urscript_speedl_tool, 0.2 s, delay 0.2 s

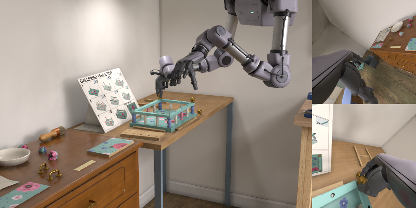R 17 492 2326, 0 100 1, -22 -1 98, 18, tips 14 29 124, 22 62 125, 5 62 125, -12 43 56, -28 40 50. L 107 288 1540, -4 93 -36, 77 26 59, 96, tips 15 12 123, 26 -105 124, 5 -106 125, -16 -106 122, -40 -102 103. Base. Camera 604, 0 23 97, 100 1 0

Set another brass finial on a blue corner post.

speedl(in_tool([0.000, 0.002, 0.001, 0.01, -0.01, 1.81]), a=5) # right
rq_move(246) # right
set_thumb([0.000, 0.000, 0.000]) # right
set_index([0.000, 0.000, 0.000]) # right
set_middle([0.000, 0.000, 0.000]) # right
set_ring([0.000, 0.000, 0.000]) # right
set_little([0.000, 0.000, 0.000]) # right
speedl(in_tool([0.000, 0.000, 0.000, 0.00, 0.00, 0.00]), a=5) # left
rq_move(0) # left
set_thumb([0.000, 0.000, 0.000]) # left
set_index([0.000, 0.000, 0.000]) # left
set_middle([0.000, 0.000, 0.000]) # left
set_ring([0.000, 0.000, 0.000]) # left
set_little([0.000, 0.000, 0.000]) # left
set_base([0.000, 0.000, 0.00])
